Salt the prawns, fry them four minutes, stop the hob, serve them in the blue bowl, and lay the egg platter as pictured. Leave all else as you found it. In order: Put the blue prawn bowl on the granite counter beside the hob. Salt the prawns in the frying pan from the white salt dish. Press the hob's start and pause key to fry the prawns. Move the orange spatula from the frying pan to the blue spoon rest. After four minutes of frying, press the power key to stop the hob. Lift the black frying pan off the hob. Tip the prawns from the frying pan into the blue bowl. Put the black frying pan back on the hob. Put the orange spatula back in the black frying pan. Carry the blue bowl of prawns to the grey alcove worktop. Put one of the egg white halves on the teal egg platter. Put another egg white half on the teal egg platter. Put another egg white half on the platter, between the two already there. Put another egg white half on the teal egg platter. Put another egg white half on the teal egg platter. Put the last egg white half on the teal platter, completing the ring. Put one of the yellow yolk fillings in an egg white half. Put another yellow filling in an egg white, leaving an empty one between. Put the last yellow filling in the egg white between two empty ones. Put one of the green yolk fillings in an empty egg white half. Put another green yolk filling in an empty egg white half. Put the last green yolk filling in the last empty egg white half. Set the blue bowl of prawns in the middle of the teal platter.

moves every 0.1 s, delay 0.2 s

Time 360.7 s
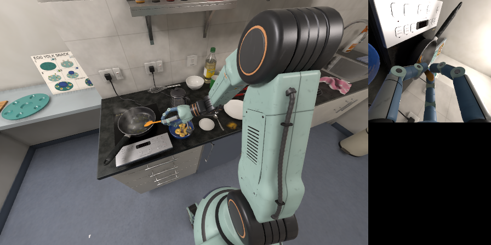C551 R475620346409540493460410515006t500488645i508505644m491507645e537522304 E480552

Rm496501501
Rt500499500
Rt500499500i502501500
hold
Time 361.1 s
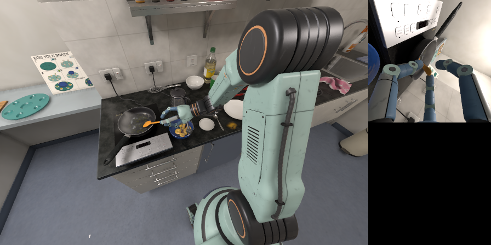C551 R475620346409540493459410515029t500477646i519511646m481512646e537522304 E480552

Ri501500500
hold
hold
hold
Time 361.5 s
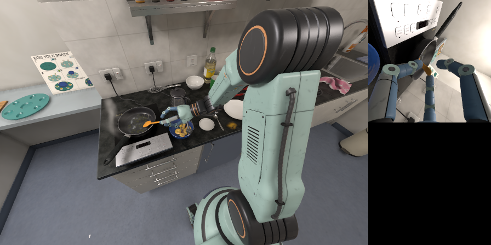C551 R475620346409540493459410515031t500476646i520512646m480512647e537522304 E480552

hold
hold
R502499499
R512490495
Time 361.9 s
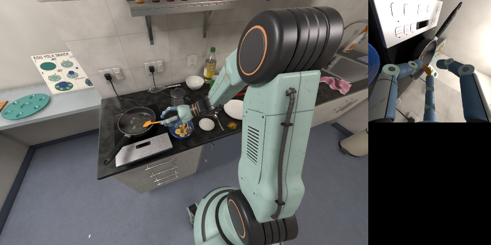C551 R475620346409540493459410515031t500476646i521512646m480512647e537522304 E480552

R524481489t500494500i506503500m494503500
R531481483502499497500t500482500i516509500m484509500
R532487478503497493500t500472500i525515500m474514500
R531496472503495489500t500465500i531518500m469518500
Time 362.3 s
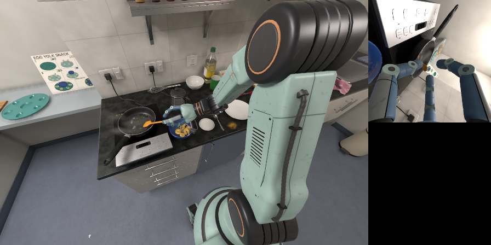C552 R480616344409540493459410515034t500475646i522512646m479513647e540519300 E480552

R529504469504494486500t500464500i533519500m467519500
R525509475505494484500t500466497i531518496m469518496
R520510483505494483500t500472493i526515492m474515492
R513510495505494483500
